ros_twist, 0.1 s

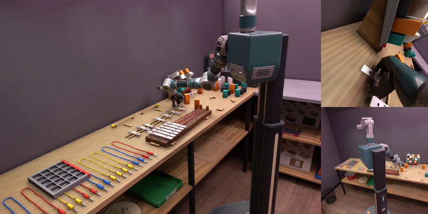R 209 -702 2, -6 8 -100, -73 -68 -1, 14, tips 17 26 106, 18 67 108, 6 43 74, -10 41 66, -21 39 60. Base. Camera 694 1092 670, -18 -92 -34, -97 22 -6

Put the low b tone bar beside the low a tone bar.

twist: {linear: {x: 0.000, y: 0.000, z: 0.000}, angular: {x: 0.00, y: 0.00, z: 0.00}}
gripper: {position: 0.010}
thumb: {thumb_x: 0.000, thumb_y: 0.000, thumb_z: 0.000}
index: {index_x: -0.005, index_y: -0.025, index_z: 0.000}
middle: {middle_x: 0.000, middle_y: 0.000, middle_z: 0.000}
ring: {ring_x: 0.000, ring_y: 0.000, ring_z: 0.000}
little: {little_x: 0.000, little_y: 0.000, little_z: 0.000}
cmd_vel: {linear: {x: 0.000, y: 0.000}, angular: {z: 0.00}}
